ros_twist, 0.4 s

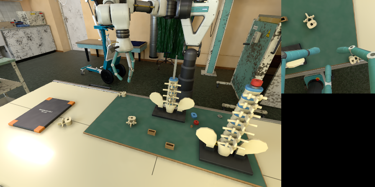R 608 -296 949, -3 1 -100, -68 -73 1, 45, tips 0 -29 199, 25 15 199, -25 15 199. Base. Camera 1201 1 1253, -80 -30 -52, -34 94 -1

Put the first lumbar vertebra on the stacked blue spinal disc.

twist: {linear: {x: 0.047, y: -0.227, z: -0.133}, angular: {x: -0.02, y: -0.01, z: -0.49}}
gripper: {position: 0.045}
thumb: {thumb_x: 0.000, thumb_y: 0.000, thumb_z: 0.000}
index: {index_x: 0.000, index_y: 0.000, index_z: 0.000}
middle: {middle_x: 0.000, middle_y: 0.000, middle_z: 0.000}
cmd_vel: {linear: {x: 0.000, y: 0.000}, angular: {z: 0.000}}
